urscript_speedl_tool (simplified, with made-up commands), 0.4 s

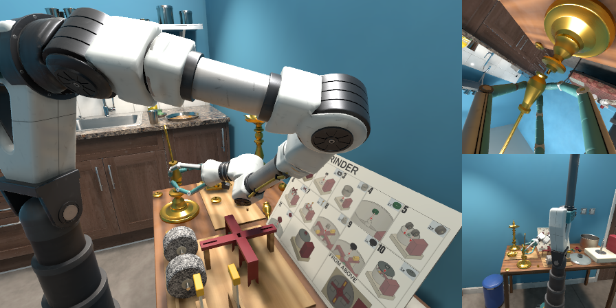R -218 360 779, -88 22 42, -42 7 -90, 29, tips 0 -32 199, 18 9 197, -8 6 197. Base. Camera 509, -2 35 94, 100 5 0

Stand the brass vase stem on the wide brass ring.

speedl(in_tool([0.002, 0.003, 0.003, 0.00, 0.00, 0.00]), a=5)
rq_move(235)
set_thumb([0.000, 0.004, -0.002])
set_index([0.000, 0.000, 0.000])
set_middle([-0.002, 0.002, 0.002])
set_base([0.000, 0.000, 0.000])
